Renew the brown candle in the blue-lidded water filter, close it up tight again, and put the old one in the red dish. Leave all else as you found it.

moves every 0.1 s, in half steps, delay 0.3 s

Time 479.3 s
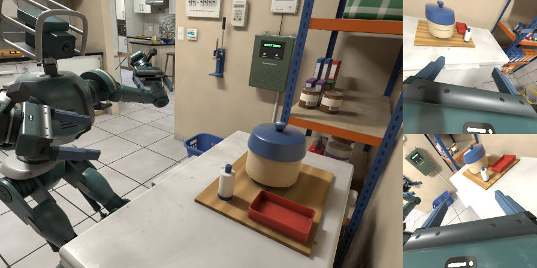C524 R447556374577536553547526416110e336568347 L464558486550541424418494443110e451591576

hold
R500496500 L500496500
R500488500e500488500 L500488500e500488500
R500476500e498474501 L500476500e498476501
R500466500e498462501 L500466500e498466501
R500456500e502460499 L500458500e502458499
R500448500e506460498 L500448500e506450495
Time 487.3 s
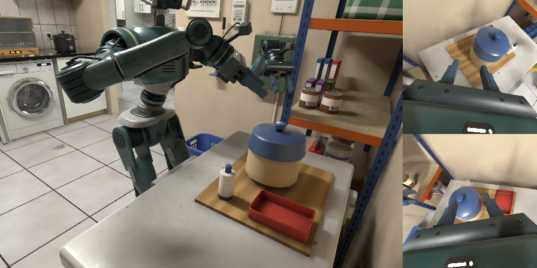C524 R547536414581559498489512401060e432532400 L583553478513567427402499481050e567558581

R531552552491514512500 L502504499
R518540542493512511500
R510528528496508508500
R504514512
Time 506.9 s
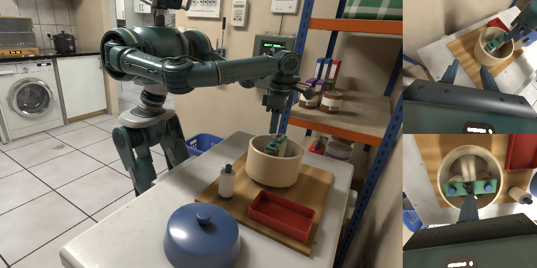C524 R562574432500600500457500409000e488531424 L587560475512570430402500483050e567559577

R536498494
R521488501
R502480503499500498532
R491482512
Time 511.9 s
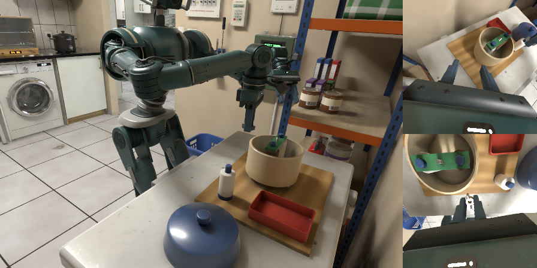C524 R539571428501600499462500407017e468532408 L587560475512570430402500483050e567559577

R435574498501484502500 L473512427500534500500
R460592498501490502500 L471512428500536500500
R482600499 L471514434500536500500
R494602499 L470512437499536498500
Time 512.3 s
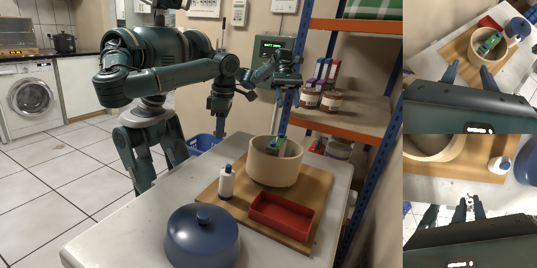C524 R518578427501600500478500402017e448536402 L584562464500571429400500499050e567558567

R499592498 L471512441499536498500
R502578499 L471512444500534500500
R500556500 L475512449500532500500
R500536500 L478510456499530498500
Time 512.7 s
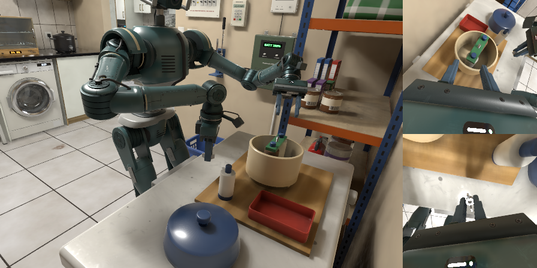C524 R512599427500600501483500402017e441544402 L577565449481571432404500527050e566556551

R500526500 L482508468499524498500
R501522502 L488506482500516500500
R501512502 L495502491500508500500
R500506500
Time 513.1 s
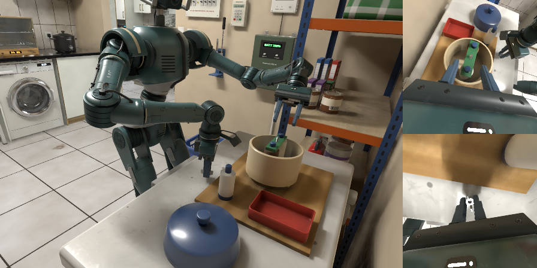C524 R512613427500600500483500402017e441549404 L571567438464571439413500550050e562550537

hold
hold
hold
R500506500500500500515
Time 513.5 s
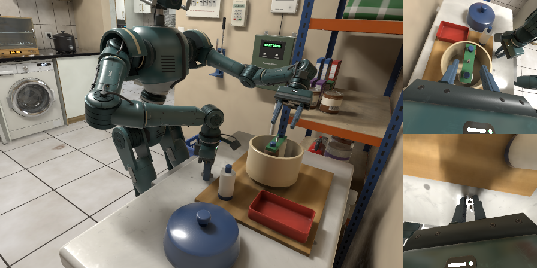C524 R512615427500600500483500402017e441550404 L570568435460571442418500557050e560548532

hold
hold
hold
hold
hold
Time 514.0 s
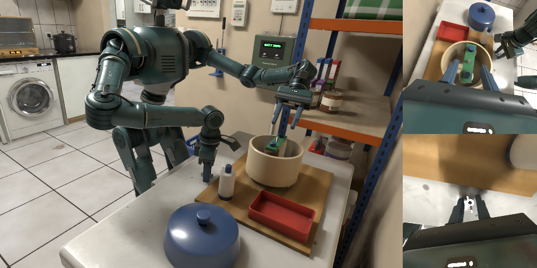C524 R513616427500600500483500402031e441551404 L570568435460571442418500557050e560548532

R498490501 L498508497500500500496
R498470501 L493522491
R500444500 L489536483500498500500
R502422499 L484548477
R504406499499500498500 L485548478500498500500
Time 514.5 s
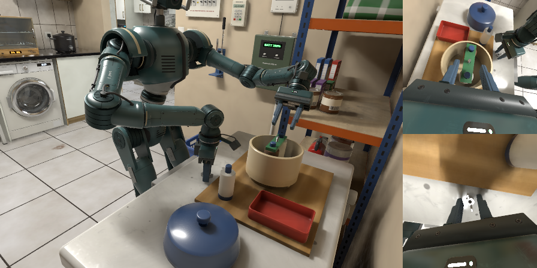C524 R512614427500600500483500402032e441550404 L569569434460571442418500557046e560548532

R509400498498500491500 L488538482
R518404496496502482508 L490528485
R527420492495504474500 L490522487
R532434492492504468500 L494516492500500500460
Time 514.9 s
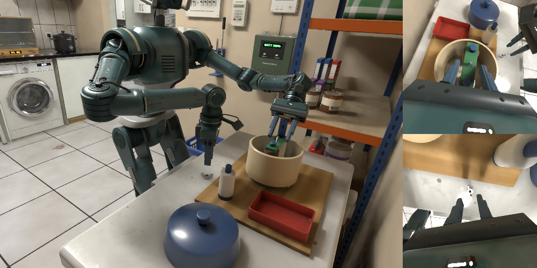C524 R513596427502600500483500401032e441545402 L566579430460571441417500556046e557552530

R534446491493504465500 L498506497500500500460
R535450490493504465500 L500500500500500500460
R535452490493504465500 L500500500500500500466
R532454492494502467500
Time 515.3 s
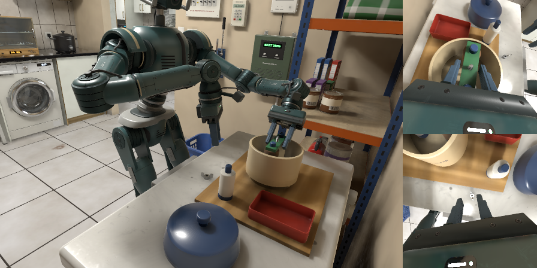C524 R519579425522597495480499402032e438539401 L565583428460571441417500556039e555553528

R529456492492502468500
R526462495495504474500
R519474495497502480500
R512486496499502488500
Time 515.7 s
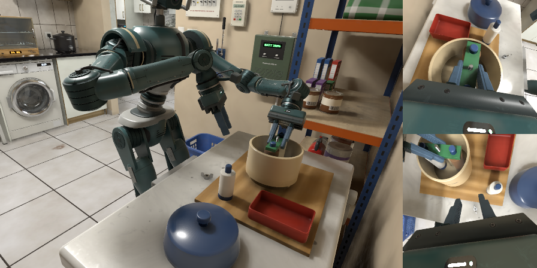C524 R526569423546588489478500403040e434537400 L565583428461571441417500556032e555553528

R504494499499500496500
hold
R500500500
hold
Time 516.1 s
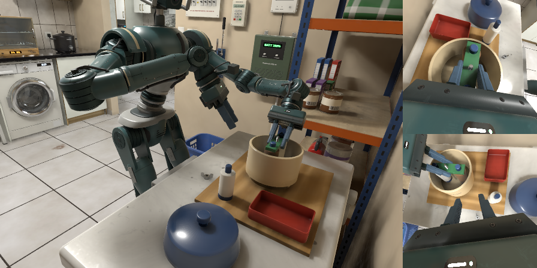C524 R530564422557581486476500403040e432537400 L565583428461571441417500556032e555553528

L502492499
L501476502
L501462502e502492496
L501454502e503488498
L503448510500496500500
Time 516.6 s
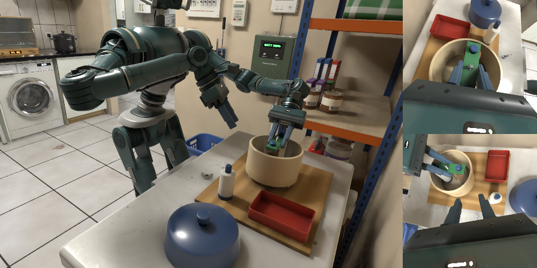C524 R530564422557581486476500403040e432537400 L565582428460571441417500556032e555553528

L508440529500490500500
L514446553500482500500
L521466575500474500500
R508500501499502498500 L527482589500468503500
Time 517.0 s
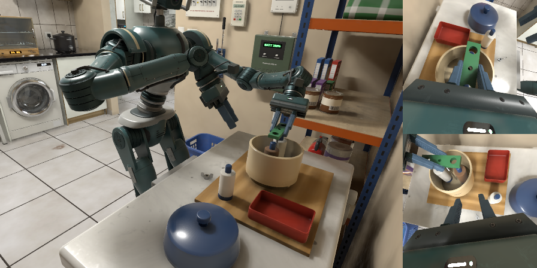C524 R530564422557581486476500403040e432538400 L566571429462571440416500554032e557550528

R523502500499502496500 L528486593500468503500
R543504499498502491500 L526488591500468500500
R563504499497502487500 L526490591500468500500e509522592
R574504500496502485500 L527488589501468502500
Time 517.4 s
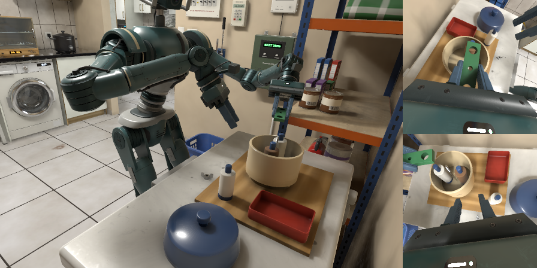C524 R531564423558580485476500403040e433538400 L570564446475571434406500535032e564555546

R575506502496502485500 L526490584501470502500
R562504502494502487500 L521492568500476500500
R544502501497502490500 L513494548500484500500
R526500500 L508496527500490500500
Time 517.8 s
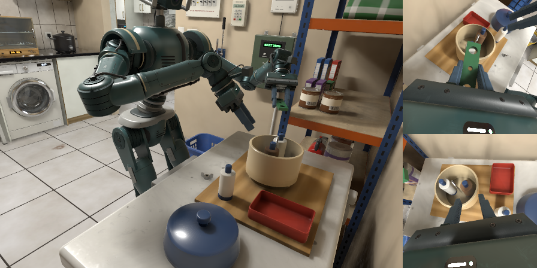C524 R545565422565574483474500403040e441541401 L576561466493571430401500511032e567559566

R510500500500500497500 L503498510
R502500499499500498500 L501500502
hold
hold
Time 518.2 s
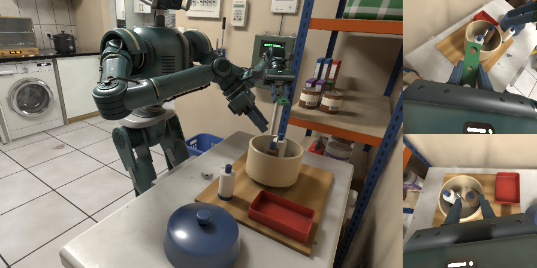C524 R554565423569570481473500404040e449543403 L579560475501571429400500499032e567560577

hold
R509512498500500500493
R518526494
R525540493
R529544492e513514507
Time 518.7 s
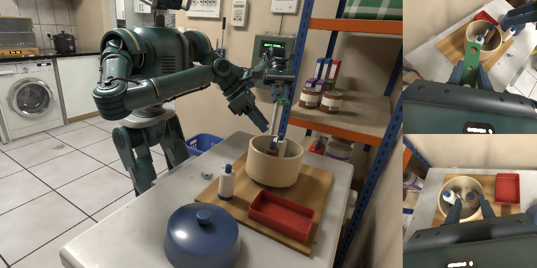C524 R554565423569570481473500404040e449544403 L579560475501571429400500499032e567560578

R525538493e513510507
R521530494
R516524495
R512518496
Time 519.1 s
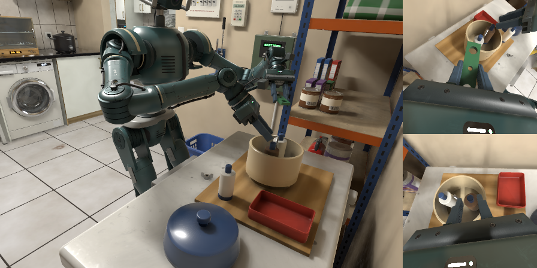C524 R559573421569570481473500404033e452547405 L579560475501571429400500499032e567559578

R507510499
hold
R500500500
R499500498500500500467
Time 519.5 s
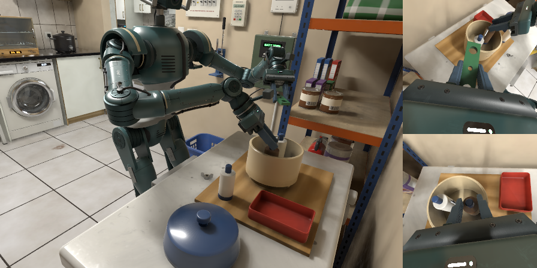C524 R562579420569570481473500404033e454549406 L579560475501571429400500499032e566559578

hold
hold
hold
hold
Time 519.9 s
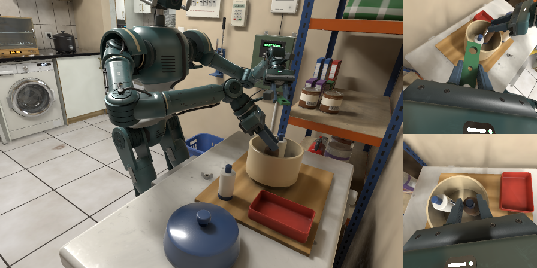C524 R563579420569570481473500404031e454549406 L579560475500571429400500499032e566559578

hold
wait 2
R500484500
R500466500
R500446500
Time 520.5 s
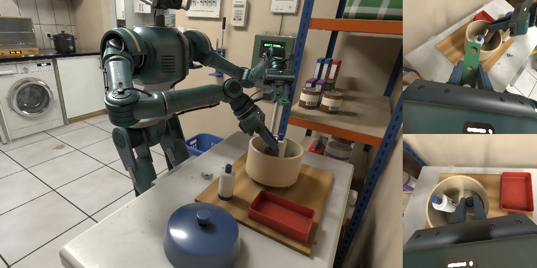C524 R563579420569570481473500404017e454549406 L579560475501571429400500499032e566559578

R501430502
R500412500
R498406491
R499426457500506500500
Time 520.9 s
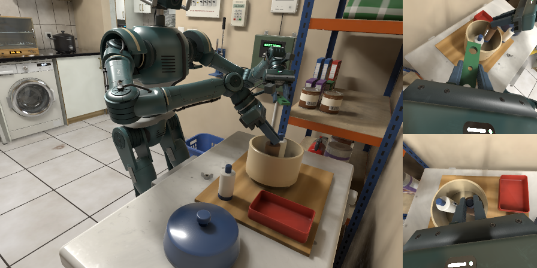C524 R563573420569570481473500404017e455546406 L579560475500571429400500499032e566559578

R500456423500512500500
R499484402499516498500
R498498394499516498500
R498504394500516500500e489492496
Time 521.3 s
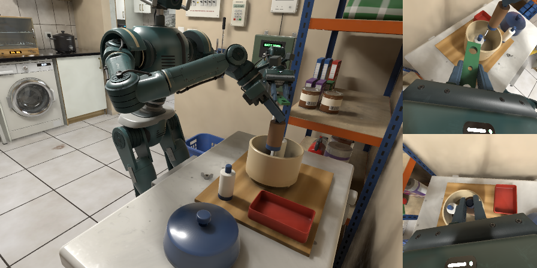C524 R563555416568570480472500404017e457538405 L579560475501571429400500499032e566559578

R498510397500516500500e495490497
R498530407499516498500
R499556422499512498500
R500580452500508500500
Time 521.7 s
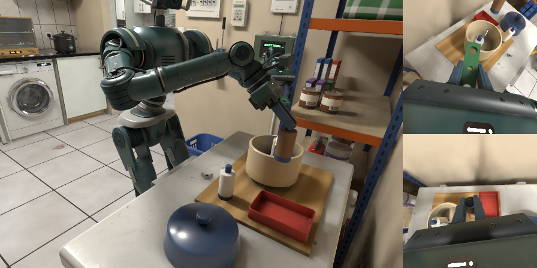C524 R563553394566570472461500408017e455536404 L579560475501571429400500499032e566559578

R499594480
R499594496
R500586500
R500566503
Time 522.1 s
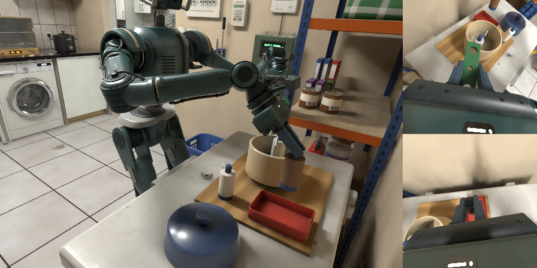C524 R562565377563570466452500412017e454540404 L579560475501571429400500499032e567559578

R498546501
R498530501
R498524501
R501514502
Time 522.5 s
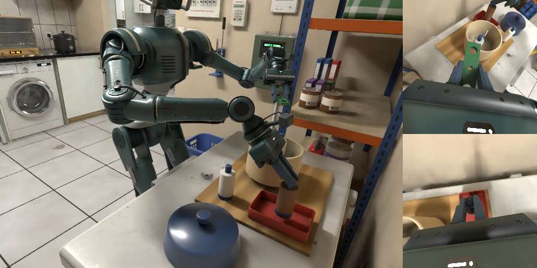C524 R562583376563570466452500412017e453547405 L579560475501571429400500499032e567559578

hold
hold
R500504500500500500519
hold
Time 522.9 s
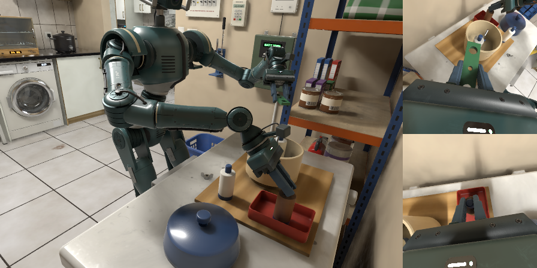C524 R562588376563570465452500412017e453549406 L579560475501571429400500499032e567559578

R500502500
hold
hold
hold
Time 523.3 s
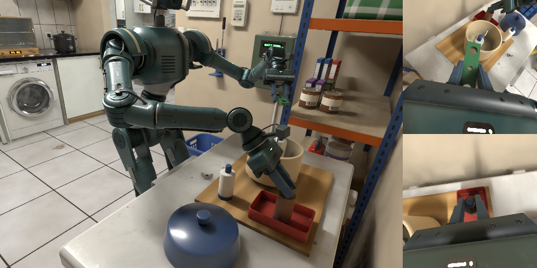C524 R562589377563570465452500412029e453550406 L579560475500571429400500499032e567559578

R498488501
R491470505
R474454513500498500504
R453448522500496500500
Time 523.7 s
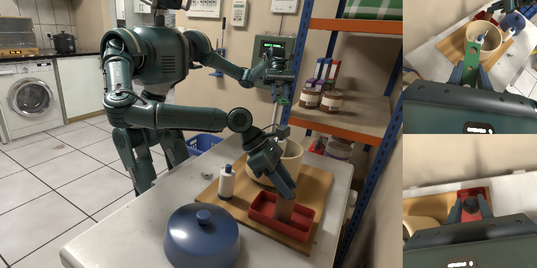C524 R562589377563570465452500412036e453550406 L579560475500571429400500499032e567559578

R432456533500492500500
R414476540500488500500
R407492543501486502500
R410500541501486502500
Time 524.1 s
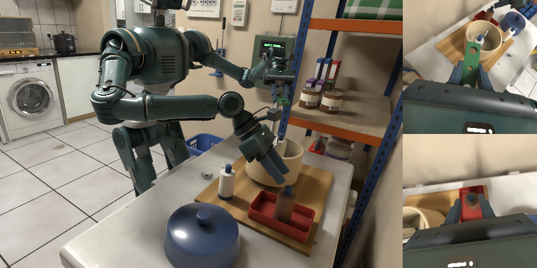C524 R555579380564569467454500411040e447547404 L579560475500571429400500499032e567559578

R425500537500488500500e419476500
R447500527500492500500
R468500515
R487502506501498502500
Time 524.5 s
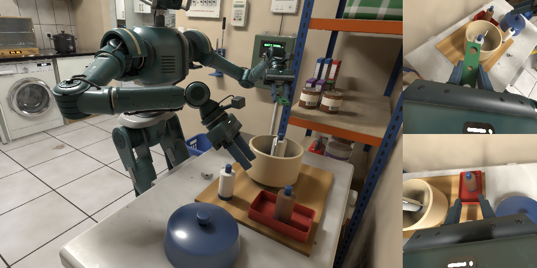C524 R535576389567569473462500407040e426544401 L579560475500571429400500500032e567559578

hold
hold
hold
hold
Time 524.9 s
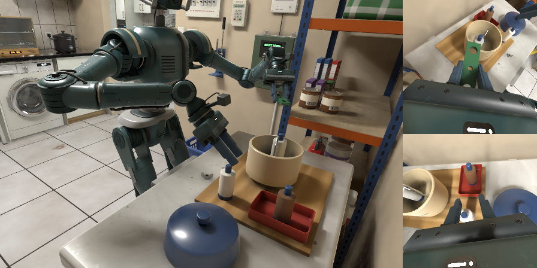C524 R530576392567570475465500406040e417541402 L579560475501571429400500499032e567559578

R492510516500500500496
R485520532
R483526539
R486530537
R496532524
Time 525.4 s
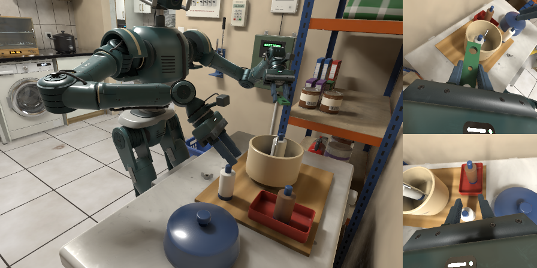C524 R529578394567570475465500406036e417541402 L579560475500571429400500499032e567559578

R503534508
R507532499
R506528498
R504518499
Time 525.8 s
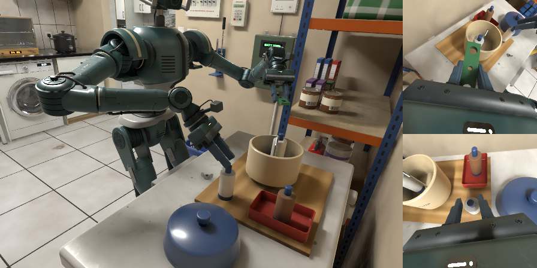C524 R526584401567570475465500406036e415543403 L579560475501571429400500499032e567559578

hold
hold
R500498500502500499464
hold
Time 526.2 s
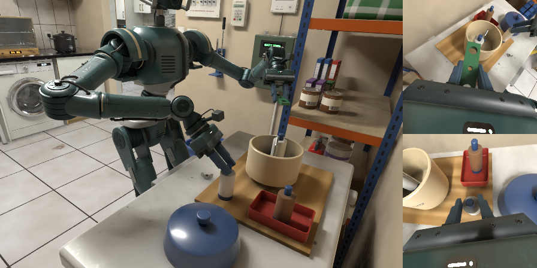C524 R528589400567570475465500406036e416545403 L579560475501571429400500499032e567559578

R500500500500500500500
hold
R500500500
hold
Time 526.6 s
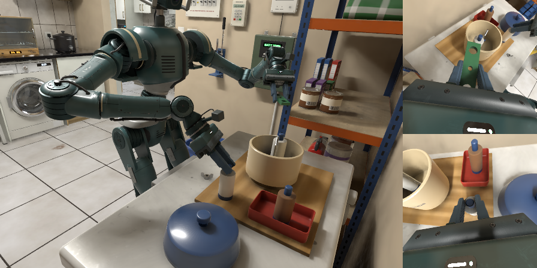C524 R528589400567570475465500406020e416545403 L579560475501571429400500499032e567559578

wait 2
R500480500
R501456502
R509430505
R517412509
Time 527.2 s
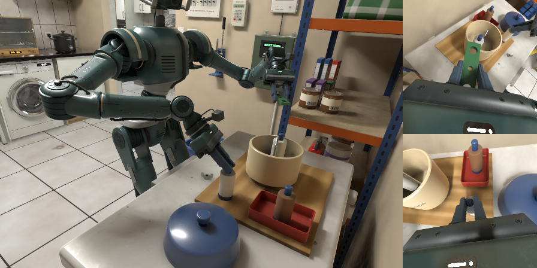C524 R528589400567570475465500406017e416545403 L579560475501571429400500499032e567559578

R523400513e530472489
R525398516
R539412523500498500500
R559428533500496500500
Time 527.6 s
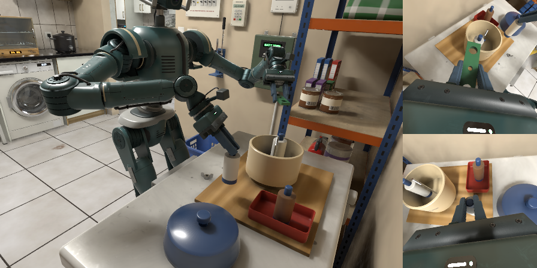C524 R530573402567570475465500406017e419542402 L579560475501571429400500499032e567559578

R578456543500494500500
R588480550499494498500
R591494550499494498500
R587500549500492500500
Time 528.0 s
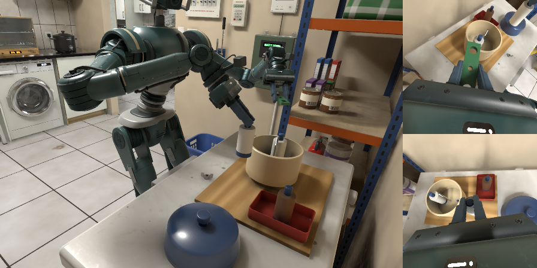C524 R541555407567570477467500405017e431538400 L579560475501571429400500499032e567559578

R563528537500494500500
R536556520
R513572507
R501574502e490528503
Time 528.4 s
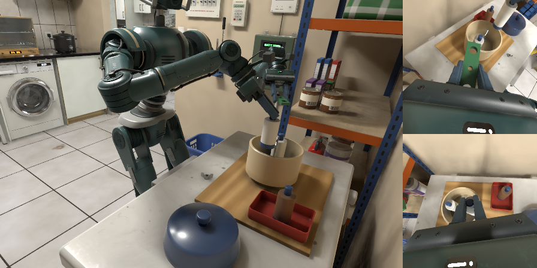C524 R560554418568570480473500404017e453538403 L579560475501571429400500499032e567559578

R497562500500498500500e488520501
R499544498
R500522500
hold
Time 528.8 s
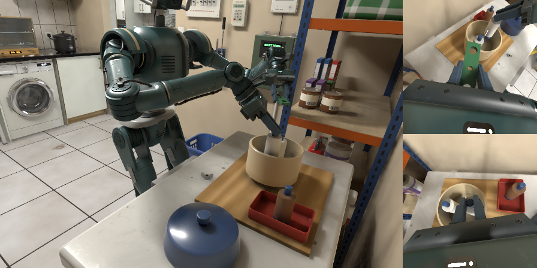C524 R563570420569570480473500404017e456544405 L579560475500571429400500499032e567559578

hold
hold
hold
R500508500
R500516500
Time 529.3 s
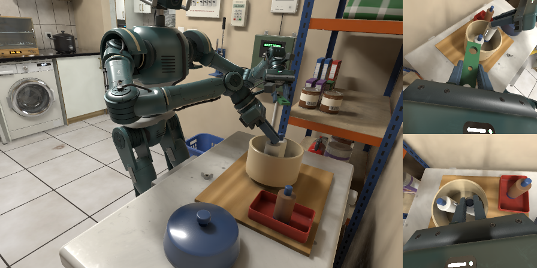C524 R563574420569570481474500404017e455547406 L579560475500571429400500499032e566559578

R500520500
R500518500
R500518500
R500516500
R500510500
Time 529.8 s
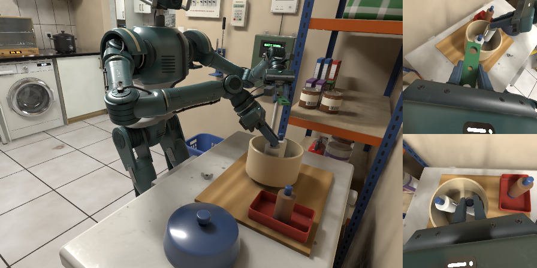C524 R563577420569570481474500404017e454548406 L579560475500571429400500499032e566559578

hold
hold
R500508500501500502516
hold
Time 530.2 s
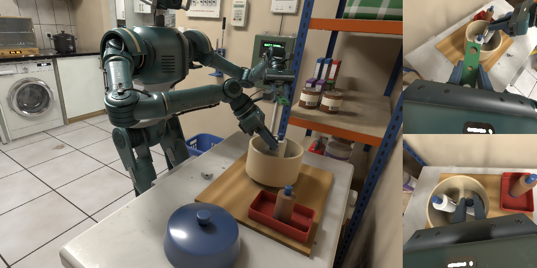C524 R563579420569570481474500404017e454549406 L579560475501571429400500499032e566559578

hold
hold
hold
hold
R496492501
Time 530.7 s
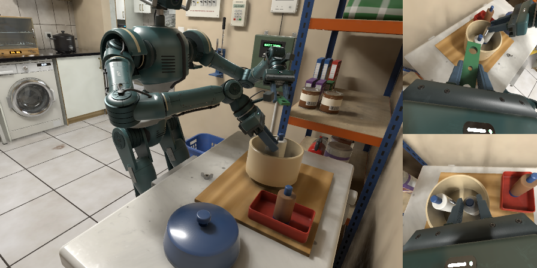C524 R563580420569570481474500404033e454550406 L579560475500571429400500499032e566559578

R491474502
R480452503500500503500
R461440508503500510500
R443452509506498521503
R433480509506496531500
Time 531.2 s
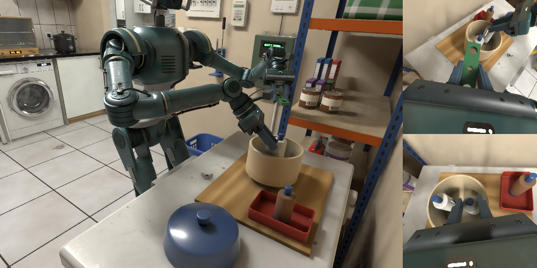C524 R562578420569570481473500404033e453549406 L579560475500571429400500499032e566559578

R428502509507496535500
R426510510507496535500
R426512510509496537500 L498502491500502500500
R426512510509496537500 L493504475500510500500
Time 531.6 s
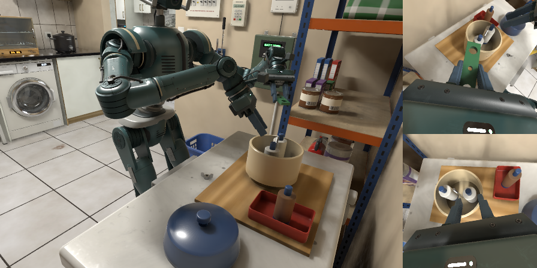C524 R551568422558580485475500403036e450542403 L579560475500571429400500499032e566559578

R426510510509496537500 L487508452500518500500
R425512508509496537500e485484494 L482510432500526500500
R427520507509496537500 L480514419500532500500
R428532509509496537500 L477514413500534500500
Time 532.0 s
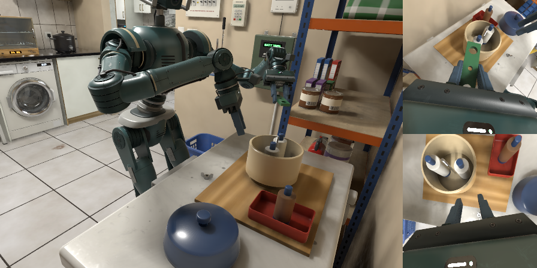C524 R535570424536593491478499402036e447539402 L578561473498571429400500503032e567559575

R438554508508496529500 L476516412499534498500
R458582505505498519500 L477516413499534498500
R478596502503500510500 L479516415500532500500
R493596501501500504500 L480518419500530500500
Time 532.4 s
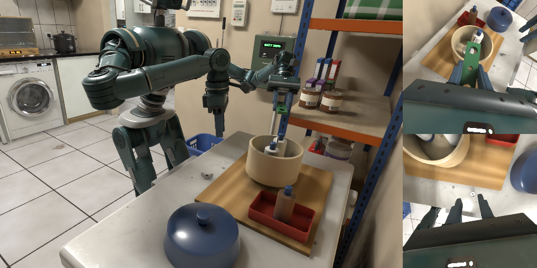C524 R518575426510599498481500402036e444537401 L574564456481571432403499526032e566558558

R500580500 L481522434499524498500
R500558500 L482526451499514498500
R500534500 L486528466499506498500
L487528474500502500500
